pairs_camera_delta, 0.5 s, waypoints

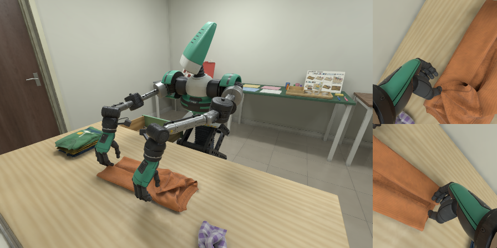R -335 166 799, 14 78 60, -41 60 -68, 30, tips 15 25 124, 21 70 126, 4 70 125, -12 70 121, -28 72 109. L -126 234 622, 27 79 54, 75 -53 40, 30, tips 15 -24 124, 21 -69 125, 4 -69 125, -13 -70 122, -28 -72 110. Base. Camera 1286, -1 -92 -38

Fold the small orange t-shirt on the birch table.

R: position x=-5 y=-37 z=-6 rotation rx=-7.9 ry=-11.3 rz=-1.2 grip=+1 thumb thumb_x=+0 thumb_y=+0 thumb_z=+0 index index_x=+0 index_y=+0 index_z=+0 middle middle_x=+0 middle_y=+0 middle_z=+0 ring ring_x=+0 ring_y=+0 ring_z=+0 little little_x=+0 little_y=+0 little_z=+0 | L: position x=-15 y=-37 z=-10 rotation rx=-4.1 ry=+4.2 rz=+8.9 grip=+1 thumb thumb_x=+0 thumb_y=+1 thumb_z=+0 index index_x=+0 index_y=+0 index_z=+0 middle middle_x=+0 middle_y=+0 middle_z=+0 ring ring_x=+0 ring_y=+0 ring_z=+0 little little_x=+0 little_y=+0 little_z=+0 | base forward=+0 left=+0 turn_left=+0.0
